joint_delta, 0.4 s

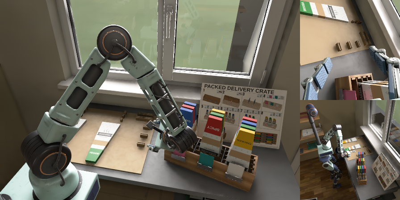R joints 35 39 -39 122 75 82 -40, 366 -244 195, 66 46 -59, 71 -12 70, 94. Torso joints 382. Base. Camera -342 -384 846, 82 18 -55, 21 -98 -1

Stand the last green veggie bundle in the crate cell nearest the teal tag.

R342403516564455338402497 B500500500
